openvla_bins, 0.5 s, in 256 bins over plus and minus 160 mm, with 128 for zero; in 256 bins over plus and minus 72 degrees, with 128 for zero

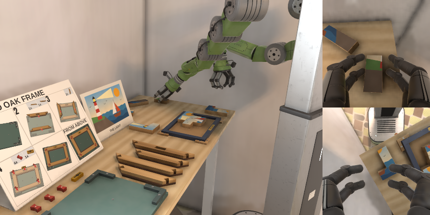R 326 -100 1593, 11 98 18, -79 19 -59, 48, tips 18 -32 131, 18 32 131, -18 31 131, -18 -32 130. L -4 -59 1756, -63 60 50, 45 -25 86, 49, tips 18 33 146, 18 -32 147, -18 -32 147, -18 31 146. Base. Camera 570, 2 -94 -34

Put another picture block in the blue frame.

128 128 128 128 128 128 97 128 128 128 128 128 128 128 128 128 128 128 128 128 129 128 128 128 128 99 128 128 128 128 128 128 128 128 128 128 129 128 128 128 128
